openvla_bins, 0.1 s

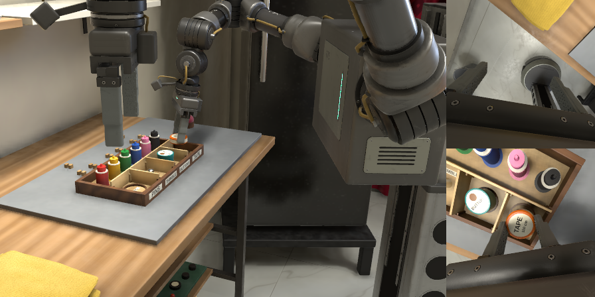R -125 -38 1391, -20 93 30, -30 -35 89, 46. L -129 -36 634, -2 93 36, -1 -36 93, 110. Camera 549, 2 -93 -36

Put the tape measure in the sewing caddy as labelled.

127 131 129 128 128 128 85 128 128 128 128 128 128 255
